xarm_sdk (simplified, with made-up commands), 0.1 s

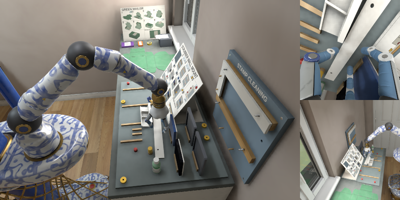R 581 106 54, 0 0 -100, 100 -5 0, 63, tips 0 -40 146, 34 19 147, -34 20 147. Base. Camera 514 -517 801, 3 74 -67, 100 -8 -4
arm.set_servo_cartesian([581.4, 106.5, 54.5, 179.9, 0.0, 87.1])
arm.set_gripper_position(377)
arm.move_thumb(0.0, -39.8, 146.3)
arm.move_index(33.9, 19.5, 146.6)
arm.move_middle(-34.2, 20.0, 146.7)
base.move(0.0, 0.0, 0.0)

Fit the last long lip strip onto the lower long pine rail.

arm.set_servo_cartesian([581.2, 106.6, 39.5, 179.9, 0.0, 87.1])
arm.set_gripper_position(379)
arm.move_thumb(0.0, -40.0, 146.4)
arm.move_index(34.2, 19.6, 146.7)
arm.move_middle(-34.4, 20.2, 146.8)
